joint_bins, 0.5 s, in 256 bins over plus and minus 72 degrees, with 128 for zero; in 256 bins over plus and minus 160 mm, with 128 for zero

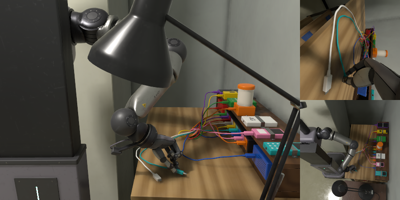R joints 136 109 -100 104 -41 105 -21, -200 -412 20, -32 -49 -81, 84 -54 0, 0, tips 12 32 105, 14 49 106, 5 37 62, -8 34 55. Torso joints 828. Base. Camera -808 -349 392, 96 1 -28, 0 -100 -1

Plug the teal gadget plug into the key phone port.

116 121 123 117 123 145 127 0 128 125 130 127 131 130 128 128 125 128 128 127 128 128 128 128
